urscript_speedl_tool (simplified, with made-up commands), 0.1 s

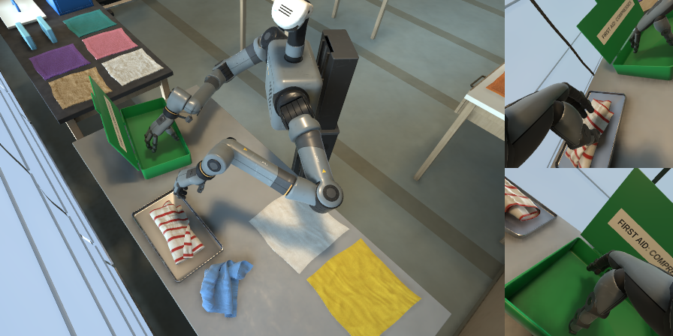R -350 1030 907, -2 100 -1, -84 -2 -54, 96, tips 17 -11 123, 28 100 125, 6 105 125, -18 105 121. L -185 931 609, -1 100 0, 100 1 -2, 33, tips 17 -22 123, 26 -71 124, 6 -71 125, -15 -72 121. Base. Camera 1106, 2 80 60, 100 -3 0

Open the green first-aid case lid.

right: speedl(in_tool([0.000, 0.000, 0.053, 0.09, 0.00, -0.02]), a=5)
right: rq_move(2)
right: set_thumb([0.000, 0.000, 0.000])
right: set_index([0.000, 0.000, 0.000])
right: set_middle([0.000, 0.000, 0.000])
right: set_ring([0.000, 0.000, 0.000])
left: speedl(in_tool([0.000, 0.000, 0.000, 0.00, 0.00, 0.00]), a=5)
left: rq_move(168)
left: set_thumb([0.000, 0.000, 0.000])
left: set_index([0.000, 0.000, 0.000])
left: set_middle([0.000, 0.000, 0.000])
left: set_ring([0.000, 0.000, 0.000])
set_base([0.000, 0.000, 0.00])
